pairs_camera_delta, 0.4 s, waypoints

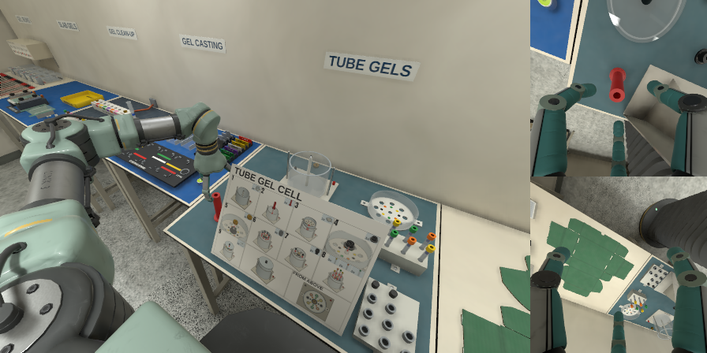R 541 215 58, 0 76 65, -84 -35 41, 142, tips 0 -82 147, 71 41 147, -71 41 147. L -162 38 719, 0 76 65, 94 -22 26, 79, tips 0 54 147, 39 -22 147, -39 -22 147. Base. Head 33 40. Camera 1502, 0 -76 -65

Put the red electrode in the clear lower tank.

R: position x=+0 y=+0 z=+0 | L: position x=-1 y=+5 z=+4 rotation rx=+0.1 ry=+0.0 rz=-0.1 grip=-27 thumb thumb_x=+0 thumb_y=-18 thumb_z=+0 index index_x=-11 index_y=+6 index_z=+0 middle middle_x=+11 middle_y=+6 middle_z=+0 | base forward=+0 left=+0 turn_left=+0.0
